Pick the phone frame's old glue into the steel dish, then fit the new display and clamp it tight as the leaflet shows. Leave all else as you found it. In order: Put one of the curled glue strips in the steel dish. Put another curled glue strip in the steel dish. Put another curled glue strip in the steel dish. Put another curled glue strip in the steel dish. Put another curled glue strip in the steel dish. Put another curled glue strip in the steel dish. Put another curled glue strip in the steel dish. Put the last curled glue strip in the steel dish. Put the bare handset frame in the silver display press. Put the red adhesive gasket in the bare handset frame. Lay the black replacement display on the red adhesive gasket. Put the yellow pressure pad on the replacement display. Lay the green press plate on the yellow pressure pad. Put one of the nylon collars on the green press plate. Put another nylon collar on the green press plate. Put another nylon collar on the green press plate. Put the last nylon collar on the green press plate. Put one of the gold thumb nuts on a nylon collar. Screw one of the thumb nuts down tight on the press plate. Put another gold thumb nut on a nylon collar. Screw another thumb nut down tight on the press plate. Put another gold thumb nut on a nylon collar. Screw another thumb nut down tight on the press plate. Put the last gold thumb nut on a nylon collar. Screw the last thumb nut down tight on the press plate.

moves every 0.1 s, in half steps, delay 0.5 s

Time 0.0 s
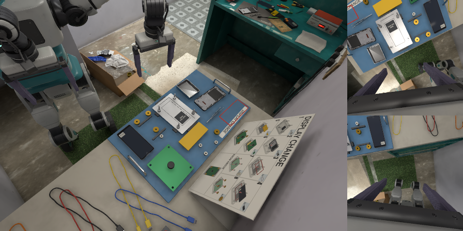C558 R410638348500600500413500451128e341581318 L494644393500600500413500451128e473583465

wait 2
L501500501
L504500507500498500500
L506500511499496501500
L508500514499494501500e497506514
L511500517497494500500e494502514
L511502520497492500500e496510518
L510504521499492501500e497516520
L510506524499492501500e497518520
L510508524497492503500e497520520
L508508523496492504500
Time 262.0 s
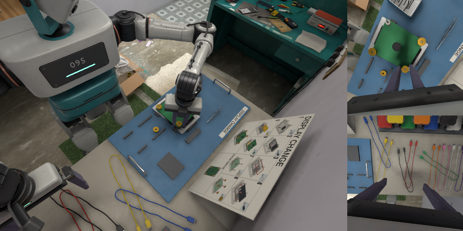C558 R441638262500600500425500434128e369593264 L523672343500600500600500493031e541613416

L496466499500480500500
L490470498500458500500
L484484498500428500500e500486497
L480500497500402500500e500492494
L477510497500388500500e500498494
L476512495500386500500e500502492
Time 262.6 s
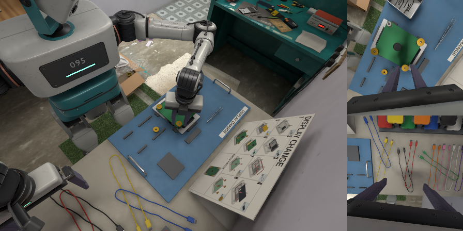C558 R441638262500600500425500434128e369593264 L522668343500600500600500495038e541612415

L476512495500384500500e500502492
L476514495499384501500e499500490
L477516497499384501500e499502490
L477514497500384500500e499502487
L476514498501386501500e499502487
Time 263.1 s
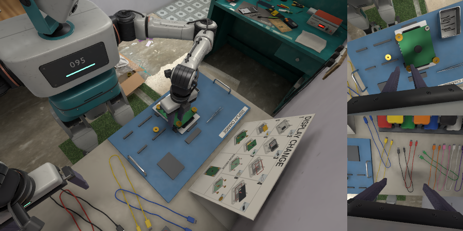C558 R441639262500600500425500434128e369592263 L518667343500600500571500570038e541609414

L475514497501386501500e499498487
L476514495500384500500
L477514497500384500500
L477514497499384501500
L477514497500384500500
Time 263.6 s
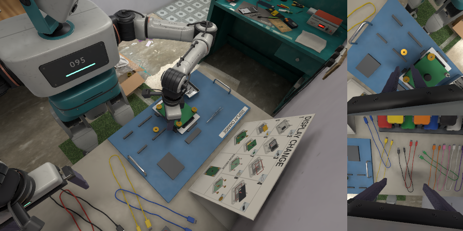C558 R441639262500600500425500434128e369592263 L511671342500600500470500595038e541610411

L476514498500384500500e499500487
L476514495500386500500e499496487
L479514496499396501500
L482512498500412503500
L489508500501442501500
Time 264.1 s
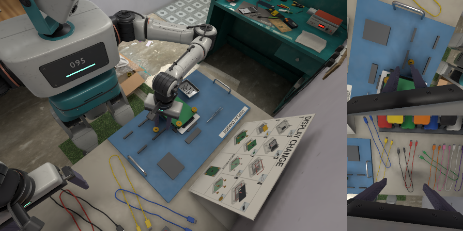C558 R441638262500600500425500434128e369593264 L505674341500600500401500517038e540611407

L494506500500474500500
L499502499500492500500
L500500500
hold
hold
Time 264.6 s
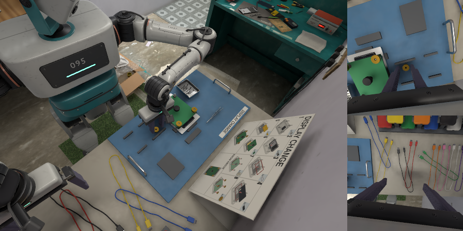C558 R441638262500600500425500434128e369593264 L499678340500600500428500431038e540611403

L500506500
L501514499
L501516499
L500512500
L499510501
L500506500
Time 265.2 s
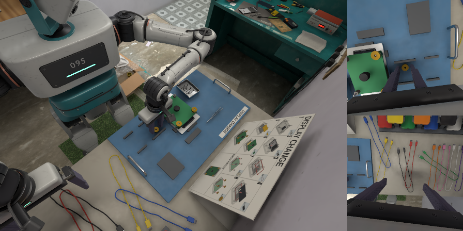C558 R441638262500600500425500434128e369593264 L498679340500600500433500426038e540612403

L500502500
hold
L500500500500498500477
hold
hold
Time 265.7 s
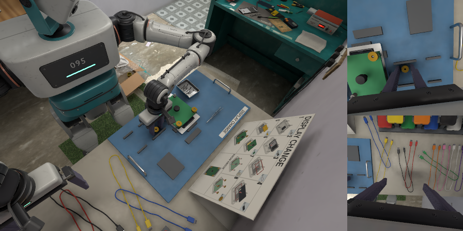C558 R441639262500600500425500434128e369593264 L498682340500600500433500426038e540613403

hold
hold
hold
hold
hold
L501486504500496500500
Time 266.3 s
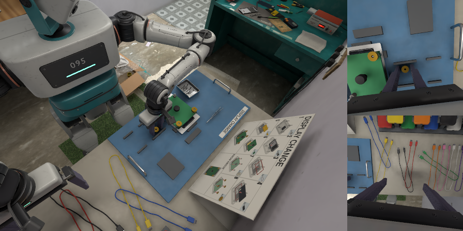C558 R441639262500600500425500434128e369593264 L498682340500600500434500425027e540614403

L506466511500486500500
L515442536500458500500
L526426561500428500500
L534434581500406500500e506468598
L539456588501394501500e499476607
L540480590501390501500
L540496592501390501500
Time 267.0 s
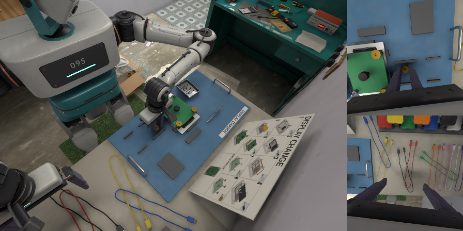C558 R441639262500600500425500434128e369593264 L499679341500600500437500422024e540612404

L540504592501390501500
L537510587503396500500
L529518567503420500500
L519520543501446499500
L510514521501472499500
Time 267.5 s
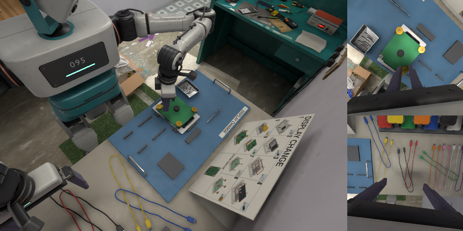C558 R441638262500600500425500434128e369592263 L508665362500600499520499402024e540606430

L503504506500492500500
hold
hold
hold
hold
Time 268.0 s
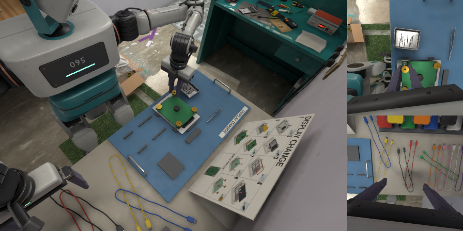C558 R441638262500600500425500434128e369592263 L517668382500600500586500449024e532610455

hold
L501502499
hold
L501508499
L500512500
L500512500
L500510500
hold
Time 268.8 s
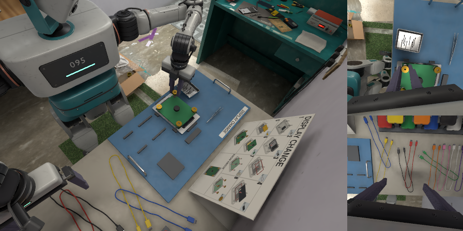C558 R441638262500600500425500434128e369592263 L518669383500600500588500452024e531610456

hold
L500502500500550500500
L500502500500600500500
L500502500500616500500
L500502500500618500500
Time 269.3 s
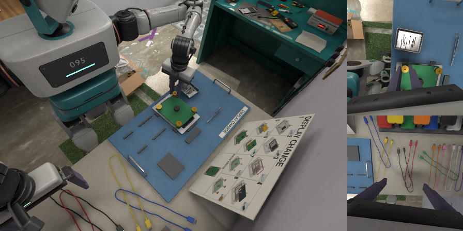C558 R441638262500600500425500434128e369592263 L518671383500600500588500452024e531611456

L500502500500618500500
L501502499500618500500e499496499
L501502499499618499500
L501502499499620499500
L501502499500620500500
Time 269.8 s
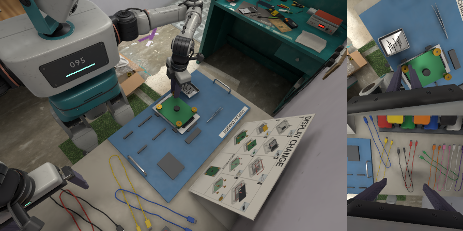C558 R441639262500600500425500434128e369592263 L518671383500600500536500407023e531611456

L501502499500618500500
L501502499499618499500
L500502497499618499500
L500502497499618499500
Re499500501 L500502497500618500500e499494501
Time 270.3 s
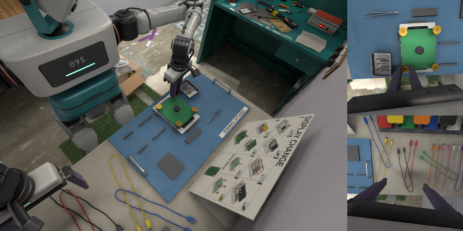C558 R441638262500600500425500434128e369592263 L518671383500600500432500427023e531611456

Re501510499 L500502497500618500500
L499502499499620499500
L499502499500620500500
L499502499500618500500
L499502499499618501500
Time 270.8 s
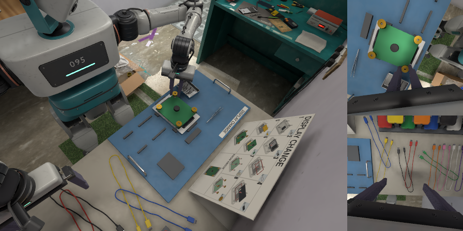C558 R441638262500600500425500434128e369592263 L518671383500600500404500529023e531612456

L499502499499618501500
L499502499500618500500
L499502499500618500500
L499502499499620501500
L499502501500620500500
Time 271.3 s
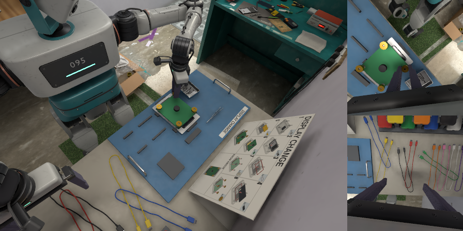C558 R441638262500600500425500434128e369593263 L518671383500600500485500599023e531611456

L499502501500618500500e497496503
L499502501500610500510
L500502500500568500508
L500502500501524501500
hold
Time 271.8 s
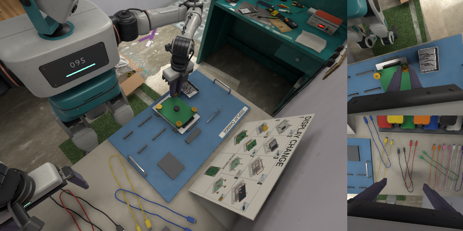C558 R441639262500600500425500434128e369593263 L518671383500600500583500556023e532612456

L500502500500500500500
L500500500
hold
hold
hold
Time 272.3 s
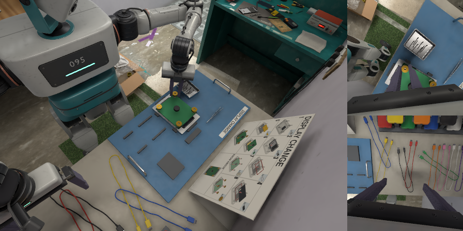C558 R441639262500600500425500434128e369593263 L518671383500600500600500495031e531611456

L500500500500450500500
L500500500500400500500
L500500500500384500500
L500500500500382500500
L500500500500382500500
Re501500501 L500500500500382500500e499494501
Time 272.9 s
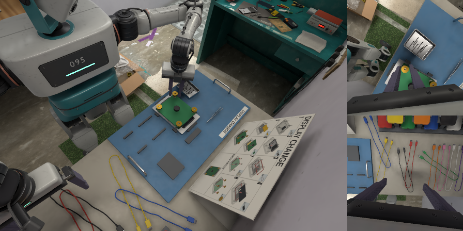C558 R441638262500600500425500434128e369593263 L518671383500600500600500500031e531611456

L500500500500382500500
L500500500500382500500
L500500500500382500500
L500500500500382500500
L500500500500382500500
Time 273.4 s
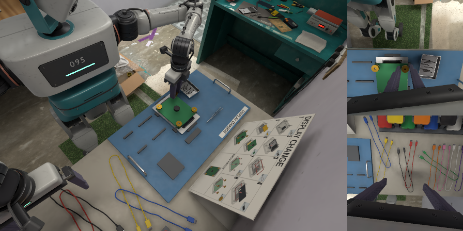C558 R441638262500600500425500434128e369593263 L518672383500600500545500589031e531612456

L500500500500382500500
L500500500500382500500
L500500500500382500500
L500500500500382500500e499494501
L500500500499382501500
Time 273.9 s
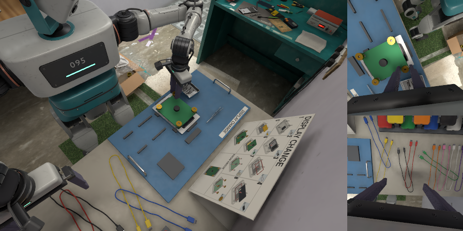C558 R441638262500600500425500434128e369593263 L518671383500600500439500579031e531611456

L500500500499382501500
L500502500501382501500
L500500500501380501500
L500500500500380500500
L500500500500382500500
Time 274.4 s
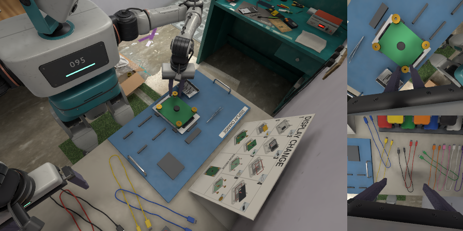C558 R441638262500600500425500434128e369593263 L518671383501600500402500479031e531611456

L500500500500382500500
Re501500501 L500500500499382501500e497494503
L500500500499382501500
L500498500500382500500
L499500501500390500484
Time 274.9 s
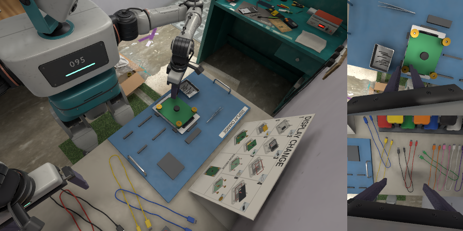C558 R441639262500600500425500434128e369593263 L518672383500600500477500403031e531611456

L500500500500432500500
L500500500500476500500
hold
L500500500500500500500
hold
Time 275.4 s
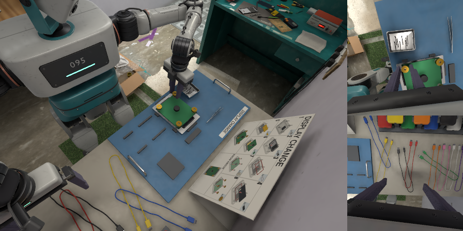C558 R441638262500600500425500434128e369593263 L518671383500600500577500437031e531611456

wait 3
L500500500500550500500
L500500500500600500500
L500500500500616500500
L500500500500618500500
L500500500500618500500e499496499
L500500500500618500500
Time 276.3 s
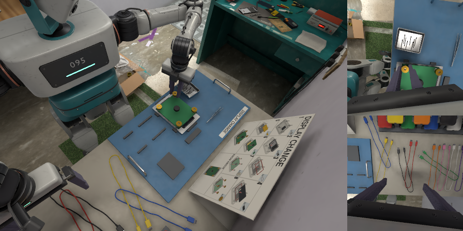C558 R441639262500600500425500434128e369593263 L518671383500600500586500449025e531611456

L500500500500618500500
L500500500500618500500
L500500500500618500500
L500500500499618499500
L500500500500618500500
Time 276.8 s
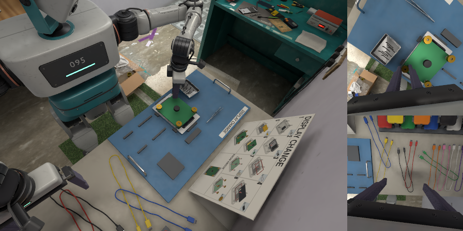C558 R441638262500600500425500434128e369592263 L518671383500600500494500400025e531611456

Re499500501 L500500500500620500500e500494500
L500500500500620500500
L500500500500618500500
L500500500500618500500
L500500500500618500500
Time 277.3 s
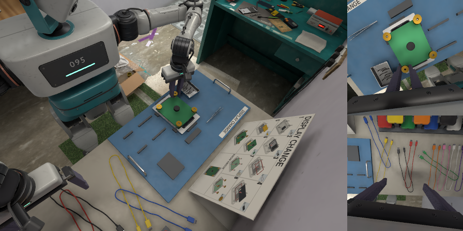C558 R441639262500600500425500434128e369592263 L518672383500600500407500462025e531612456

L500500500500618500500
L500500500500618500500
L500500500500618500500
L500500500500618500500
L500500500500618500500e497496503
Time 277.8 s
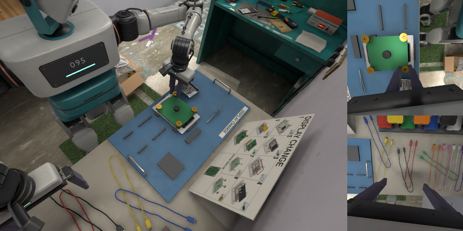C558 R441638262500600500425500434128e369592264 L518672383500600500426500568025e531611456

Re501506499 L500500500500618500500
L500500500500618500500
L500500500500620500500
L500500500500620500500e497494503
L500500500500610500510
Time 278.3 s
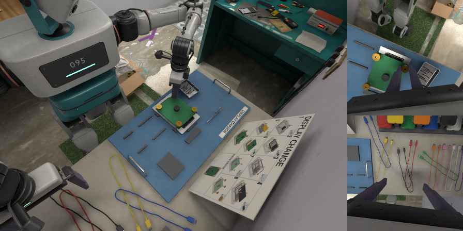C558 R441638262500600500425500434128e369592264 L518672383500600500529500596025e531612456

L500500500500568500506
L500500500500524500500
hold
L500500500500500500500
hold
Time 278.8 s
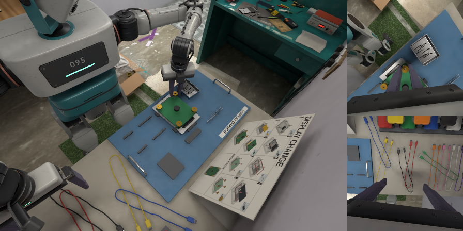C558 R441638262500600500425500434128e369593263 L518672383500600500599500516025e531612456

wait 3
L500500500500450500500
L500500500500400500500
L500500500500384500500
L500500500500382500500
L500500500500382500500
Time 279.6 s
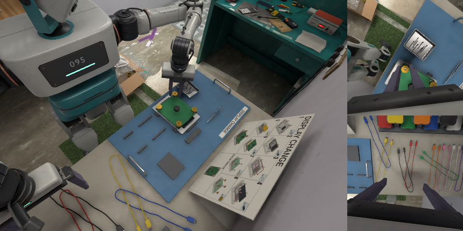C558 R441639262500600500425500434128e369593263 L518672383500600500600500495031e531611456

L500500500500382500500
L500500500500382500500
Re501500501 L500500500500382500500e499494501
L500500500500382500500
L501498499500382500500
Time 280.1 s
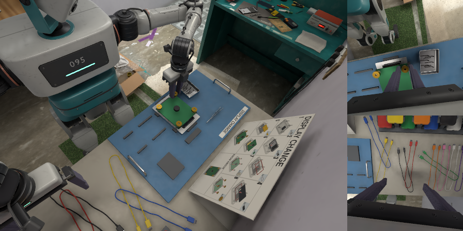C558 R441638262500600500425500434128e369593263 L518672383500600500563500577031e531612456

L500500500500382500500
L500502500500382500500
L500500500500382500500
L500500500500382500500
L500500500501382501500
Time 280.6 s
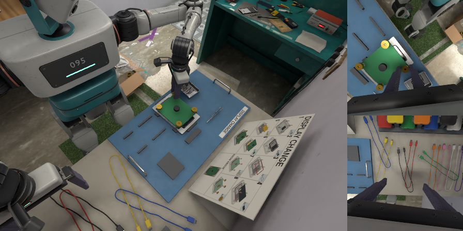C558 R441639262500600500425500434128e369593263 L518672383500600500458500591031e531611456

L500500500500382500500e499494501
Re501504499 L500500500500382500500
L499500499499382501500
L500500500499382501500
L500500500500382500500
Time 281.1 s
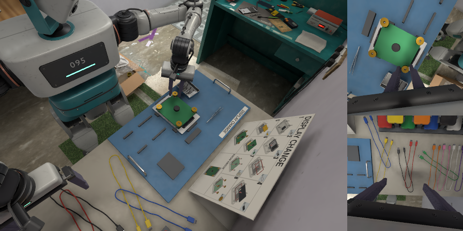C558 R441638262500600500425500434128e369593264 L518672383500600500400500501031e531612456

Re500502500 L499500501501382501500e501494499
L500500500500382500500
L501500499500380500500
L500500500500382500500
L500500500500382500500
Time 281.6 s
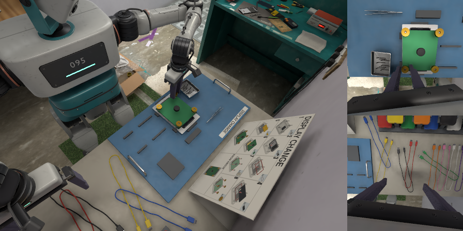C558 R441638262500600500425500434128e369593263 L518672383500600500456500410031e531612456

L500500500500390500484
L500500500499432501500
L500500500499476501500
hold
hold
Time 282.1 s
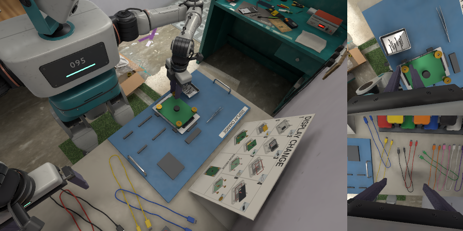C558 R441638262500600500425500434128e369593263 L518672383500600500562500421031e531611456

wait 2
L500500500500550500500
L500500500500598500500
L500500500499616499500e499496499
L500500500499618499500
L500500500500618500500
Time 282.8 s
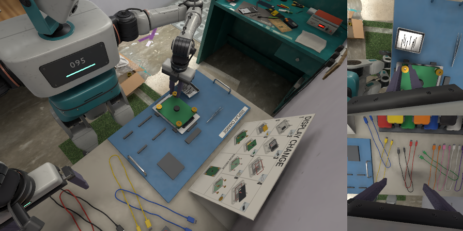C558 R441638262500600500425500434128e369593263 L518672383499600500588500453024e531611456

L500500500500618500500
L500500500500618500500
L500500500501618499500
L500500500500618500500
Re499500501 L500500500500618500500e500494500
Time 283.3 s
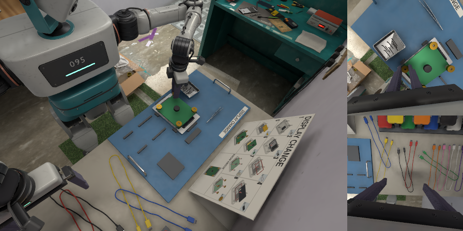C558 R441638262500600500425500434128e369593263 L518672383500600500516500401023e531611457

L500500500499618499500
L500500500499618499500
L500500500500618500500
L500500500500620500500
L500500500500620500500
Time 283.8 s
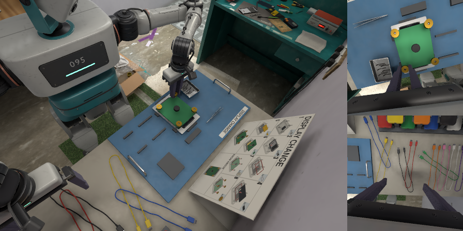C558 R441639262500600500425500434128e369593263 L518672383500600500418500443023e531612456

L500500500499618499500
L500500500499618499500
L500500500499618499500
Re500500500 L500500500500618500500e500494500
L500500500500618500500
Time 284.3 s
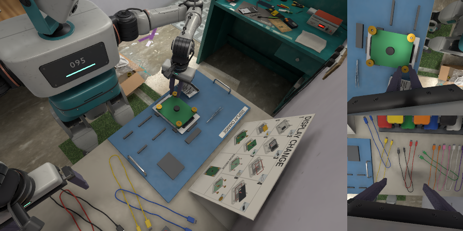C558 R441638262500600500425500434128e369593263 L518672383499600500413499550023e531611456

L500500500500618500500
L500500500500618500500
L500500500500618500500
L500500500500618500500
L500500500500618500500
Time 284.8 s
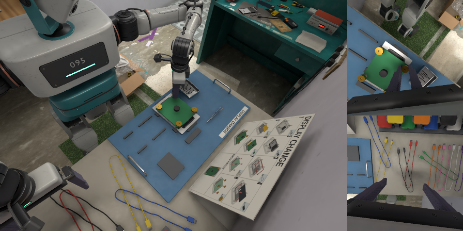C558 R441638262500600500425500434128e369593263 L518672383500600500507500600023e531611456

L500500500499610501510
L500500500499570501508
L500500500500526500500
hold
hold
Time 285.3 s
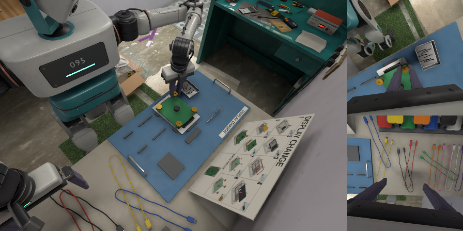C558 R441639262500600500425500434128e369593263 L518672383500600501593500537023e532612456

hold
hold
hold
hold
L500500500500450500500
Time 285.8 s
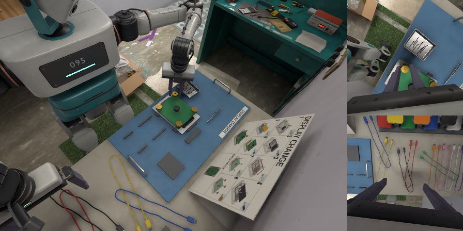C558 R441639262500600500425500434128e369593263 L518672383500600500600500495031e531612456

Re500500500 L500500500500400500500e499492501
L500500500500382500500
L500500500500382500500
L500502500500382500500
L500500500500382500500
L500498500500382500500
L500500500500382500500
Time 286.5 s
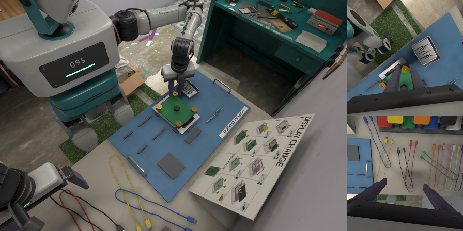C558 R441638262500600500425500434128e369593263 L518672383500600500591500542031e531611456

L500502500500382500500
L500500500500382500500
L500500500500382500500
Re500500500 L500500500501382501500e501492499
L500500500501382501500
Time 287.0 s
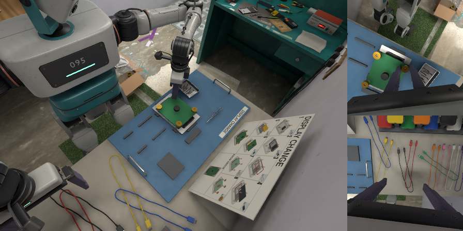C558 R441638262500600500425500434128e369593263 L518672383500600500501500600031e531612456

L500498500500382500500
L500500500500382500500
L500500500500382500500
L500500500500382500500
L500500500500382500500
